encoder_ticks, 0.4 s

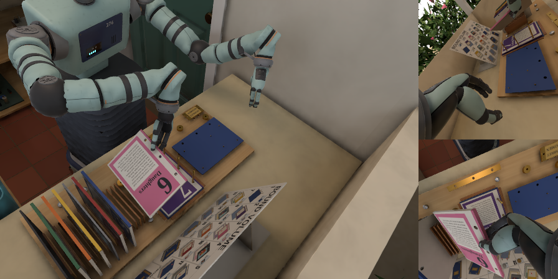R joints 106 49 -83 96 123 -127 11, 550 -202 173, 27 -87 -41, 4 43 -90, 1, tips 14 32 104, 17 46 105, 5 46 105. L joints 75 13 21 66 81 -137 4, 660 176 167, 0 0 -100, -53 85 0, 39, tips 12 -14 104, 18 -65 105, 4 -65 106. Torso joints 181. Base. Camera 909 -555 858, -29 55 -78, 81 58 10
3250,2610,1101,3139,3445,600,2176,1,14,32,104,17,46,105,5,46,105,2907,2201,2292,2798,2968,493,2095,39,12,-14,104,18,-65,105,4,-65,106,181,0,0,2048

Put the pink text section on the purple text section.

3310,2350,904,2927,3542,467,2251,0,16,59,90,16,29,96,4,37,100,2906,2201,2293,2799,2969,492,2096,39,12,-13,104,18,-66,105,4,-66,106,181,0,0,2048
